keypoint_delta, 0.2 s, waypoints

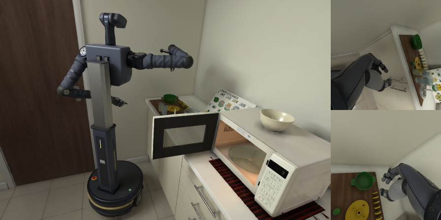R 84 327 1648, 0 100 0, 30 0 95, 20, tips 15 30 124, 24 64 126, 6 64 125, -10 40 66, -22 40 59. L -337 639 1508, 93 18 -31, -17 -53 -83, 10, tips 15 -30 124, 15 -64 125, 6 -44 74, -10 -40 66, -22 -39 59. Base. Camera 701, 3 41 91, 100 -6 0

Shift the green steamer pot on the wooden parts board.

R500500499500499500500499500t500500500i500500500m500500500r500500500l500500500 L500500499500500500500500500t500501501i500500499m500500500r500500499l500501500 B537499478
